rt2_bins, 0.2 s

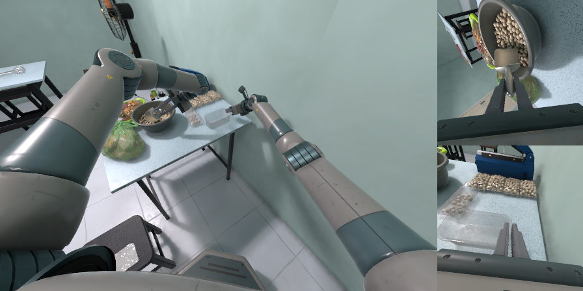R 917 86 63, 56 56 -60, 70 -71 0, 7. L 721 421 148, -16 83 -54, -25 -56 -79, 21. Camera 135 14 603, 66 11 -74, 17 -99 0

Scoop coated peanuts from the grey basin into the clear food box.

0 128 128 128 128 128 128 240 131 123 125 114 106 146 254
